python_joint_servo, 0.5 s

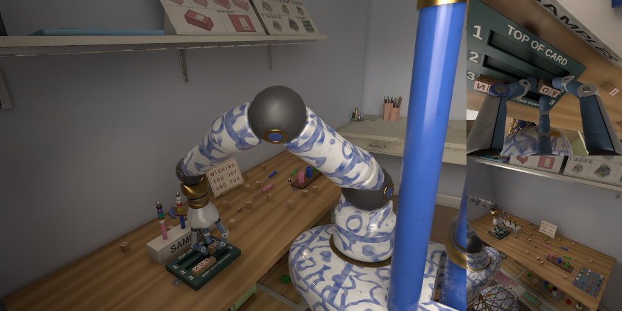R joints -79 47 -63 112 43 55 86, 421 194 39, 0 -13 -99, -2 -99 13, 31, tips 0 -23 147, 21 12 147, -21 12 146. Torso joints 475. Base. Camera -120 653 546, 64 -70 -32, -75 -65 -9
arm.servo_j([-1.382, 0.828, -1.104, 1.952, 0.755, 0.964, 1.503])
arm.gripper.move(0.031)
arm.move_thumb(0.000, -0.023, 0.147)
arm.move_index(0.021, 0.012, 0.147)
arm.move_middle(-0.021, 0.012, 0.146)
torso.move(0.475)
base.move(0.000, 0.000, 0.000)

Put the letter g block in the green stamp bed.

arm.servo_j([-1.430, 0.753, -1.260, 1.863, 0.676, 1.166, 1.696])
arm.move_index(0.021, 0.011, 0.147)
arm.move_middle(-0.020, 0.012, 0.146)
